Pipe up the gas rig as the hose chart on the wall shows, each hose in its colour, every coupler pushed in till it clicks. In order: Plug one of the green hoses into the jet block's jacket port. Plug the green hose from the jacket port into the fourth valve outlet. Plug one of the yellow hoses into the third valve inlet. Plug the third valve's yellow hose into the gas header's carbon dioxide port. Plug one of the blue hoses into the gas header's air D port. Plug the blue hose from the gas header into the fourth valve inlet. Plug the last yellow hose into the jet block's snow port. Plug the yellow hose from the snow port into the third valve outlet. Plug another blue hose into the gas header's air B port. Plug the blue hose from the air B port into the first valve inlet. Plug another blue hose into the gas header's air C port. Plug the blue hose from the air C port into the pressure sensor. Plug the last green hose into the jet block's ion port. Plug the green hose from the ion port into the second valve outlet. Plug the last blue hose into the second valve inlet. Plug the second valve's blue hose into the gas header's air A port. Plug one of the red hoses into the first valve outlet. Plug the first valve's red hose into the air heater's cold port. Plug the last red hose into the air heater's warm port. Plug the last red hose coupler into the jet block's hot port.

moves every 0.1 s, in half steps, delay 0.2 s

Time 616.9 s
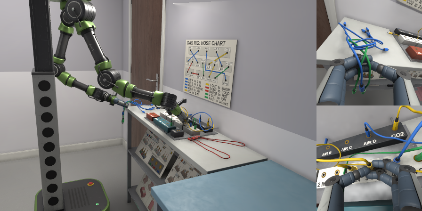C514 R540609596559571537536518409000t500494628i512513633m488499627e433549581 L447612686589540522532481407000t500504629i512498631m488497630e316551692

hold
hold
hold
hold
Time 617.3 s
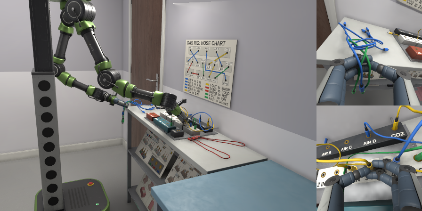C514 R540609596559571537536518409000t500494628i512513633m488499627e433549581 L447612686589540522532481407000t500504629i512498631m488497630e316551692

hold
hold
R494506499
hold
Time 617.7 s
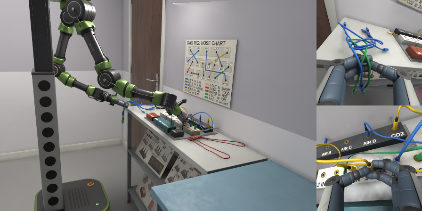C514 R540609596559571537536518408000t500494627i512513633m488499627e433549581 L447612686589540522532481407000t500504629i512498631m488497630e316551692

R493508501
R490510502
R495510502
R497510501
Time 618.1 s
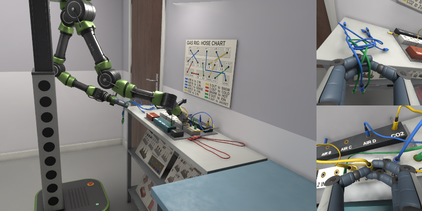C514 R540609596559572537536518408000t500494627i512513633m488499626e433549581 L447612686589540522532481407000t500504629i512498631m488497630e316551692

R498510499
R496510495
R491508495
R488504496
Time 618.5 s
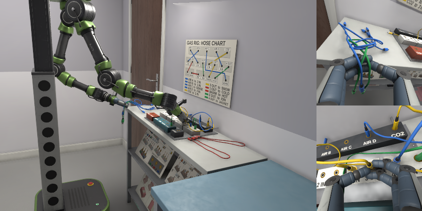C514 R540610596559572537536518408000t500494627i512513633m488499626e434548581 L447612686589540522532481407000t500504629i512498631m488497630e316551692

R490504497
R495504502
hold
hold
